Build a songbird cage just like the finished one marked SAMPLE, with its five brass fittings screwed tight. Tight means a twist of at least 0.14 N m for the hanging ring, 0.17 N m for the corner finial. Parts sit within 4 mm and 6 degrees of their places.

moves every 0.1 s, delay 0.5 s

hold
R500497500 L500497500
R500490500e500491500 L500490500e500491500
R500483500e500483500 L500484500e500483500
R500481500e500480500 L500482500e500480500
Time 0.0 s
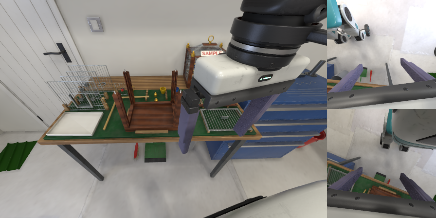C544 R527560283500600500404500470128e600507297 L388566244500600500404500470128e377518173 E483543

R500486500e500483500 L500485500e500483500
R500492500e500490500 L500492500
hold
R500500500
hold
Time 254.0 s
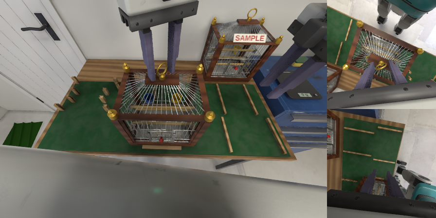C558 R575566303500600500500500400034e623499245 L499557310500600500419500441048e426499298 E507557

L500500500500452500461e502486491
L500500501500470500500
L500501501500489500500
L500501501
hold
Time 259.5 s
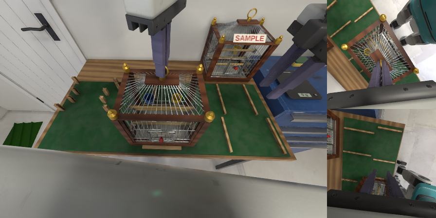C558 R575566303500600500500500400034e623499245 L500557310501600500445500416005e425497297 E507557

L499503500501553500500
L499503500501553499540e501511505
L499503500501554499540
L499503500501550499540
L499503500501532499540
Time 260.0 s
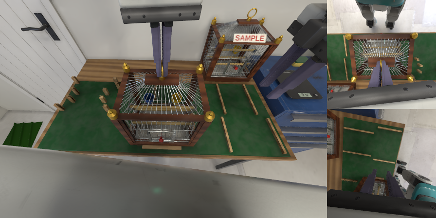C558 R575566303500600500500500400034e623499245 L500557310500600499400500499005e426503301 E507557

L499503500501509499540
L499503500500481499540e496496498
L499502500500460499540
L500500501501450499520
L500500500500448500500
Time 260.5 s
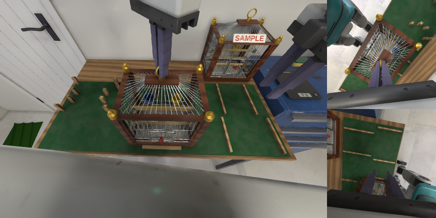C558 R575566303500600500500500400034e623499245 L500557310500600500442500581005e427509303 E507557

L500499500500448499500e497488494
L500500501500448499500
L500500500499448500500
L500500500499448500500e499487494
L501500500500448500500
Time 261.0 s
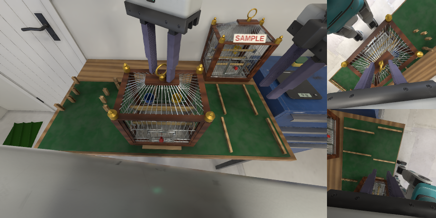C558 R575566303500600500500500400034e623499245 L499558310500600500415500552048e426507302 E507557

L500499500500448500500
L500500500500448499500
L500500500500448499460e498487492
L500500500500448500460
L500500500500448500460
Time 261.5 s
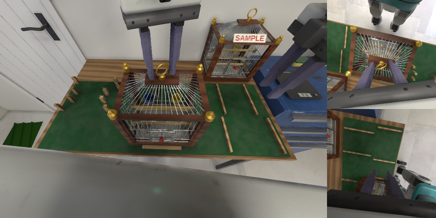C558 R575566303500600500500500400034e623499245 L499558310500600500409500458048e426501299 E507557

L500500500500448499462e501486491
L500500500500452499500
L500502500499470500500
hold
L499502500500498500500
